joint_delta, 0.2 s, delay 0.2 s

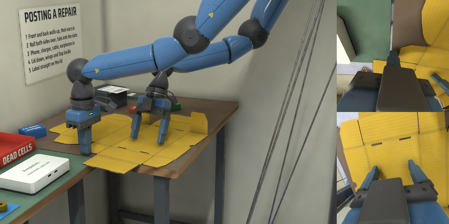R joints -38 23 57 19 -64 -50, 476 173 20, 6 41 -91, 99 -14 0, 84. L joints 12 34 44 0 -78 -20, 604 322 21, 0 0 -100, -14 -99 0, 0. Torso joints 745. Base. Camera -40 1342 492, 34 -89 -29, -93 -36 0

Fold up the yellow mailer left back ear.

R499509469502520494500 L501507487500506499500 B500500500
